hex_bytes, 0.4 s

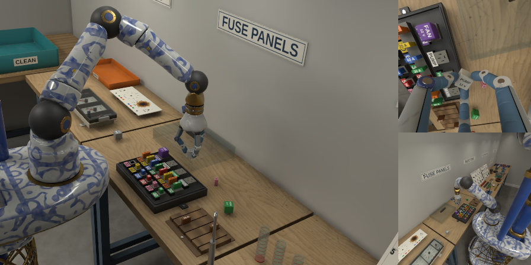R 26 768 1287, 0 100 0, 99 0 -16, 27, tips 0 -21 145, 20 11 146, -18 10 146. Base. Camera 874, 3 48 88, 100 -7 0

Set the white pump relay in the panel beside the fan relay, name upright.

7E060182C80D806E2BEAA800800800800800800800800800800800800
